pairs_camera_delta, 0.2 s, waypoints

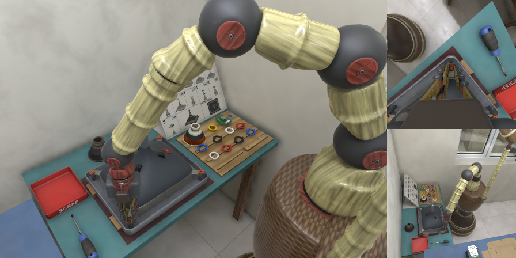R -207 275 857, -5 78 63, -99 2 -11, 15. Base. Camera 834, 5 -77 -63

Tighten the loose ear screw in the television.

position x=-3 y=+1 z=+0 rotation rx=+1.9 ry=-24.1 rz=-19.3 grip=+1 | base forward=+0 left=+0 turn_left=+0.0
